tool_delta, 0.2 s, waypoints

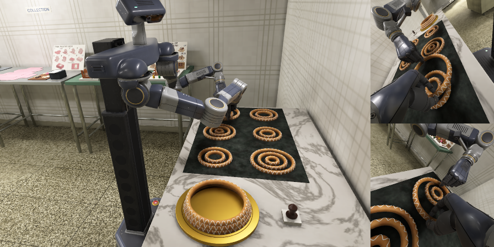R 205 575 1254, 0 100 0, -12 0 99, 1, tips 15 36 124, 15 60 126, 7 45 64, -10 42 57, -22 41 51. L 183 575 1429, 0 100 0, -13 0 99, 1, tips 15 -37 124, 16 -60 126, 7 -45 63, -10 -42 57, -22 -42 51. Base. Camera 617, -2 43 90, 100 5 0

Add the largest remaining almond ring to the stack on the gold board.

R517450499500500502499t501508498i501491498m500500500r500500500l501499501 L513450499500500502499t501492498i501509497m500500500r500500500l501501501 B500500500
